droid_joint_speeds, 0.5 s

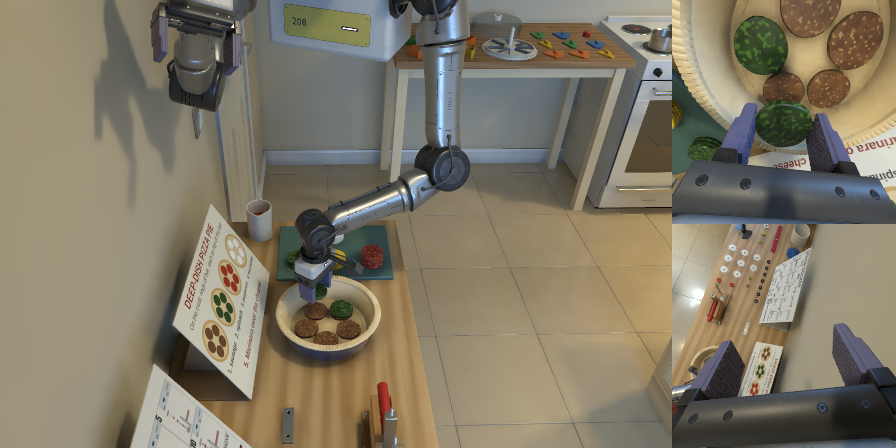R joints 63 -11 -21 95 16 -110 -18, 609 22 727, 64 31 -70, 69 -63 35, 94. L joints 12 15 -49 83 19 -80 124, 368 95 92, 0 0 -100, 98 -19 0, 54. Torso joints 748. Base. Camera 1296 525 1044, -74 -30 -60, -39 92 1

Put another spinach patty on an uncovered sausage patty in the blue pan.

[0.00, 0.00, 0.00, 0.00, 0.00, 0.00, 0.00, 0.00, 0.01, -0.08, 0.00, -0.30, -0.03, 0.23, -0.07, 0.43, 0.000, 0.000, 0.000, 0.000]
